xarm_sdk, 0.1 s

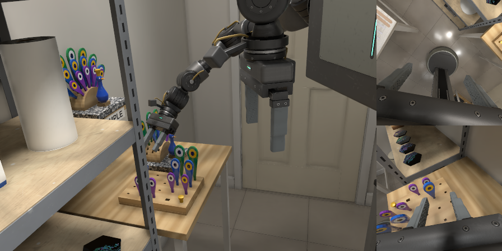R 568 -444 162, 58 51 -64, 69 -72 5, 45. L 361 138 440, 0 0 -100, 0 -100 0, 110. Base. Camera 540 623 663, -10 -92 -38, -99 14 -8
right.set_servo_cartesian([568.3, -444.1, 161.6, 175.9, -50.2, 46.7])
right.set_gripper_position(351)
left.set_servo_cartesian([360.9, 138.3, 440.1, 180.0, -0.1, 0.1])
left.set_gripper_position(850)
base.move(0.0, 0.0, 0.0)

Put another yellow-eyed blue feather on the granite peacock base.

right.set_servo_cartesian([576.3, -420.0, 145.8, 179.2, -53.4, 57.1])
left.set_servo_cartesian([361.6, 138.6, 439.7, 180.0, 0.0, 0.1])
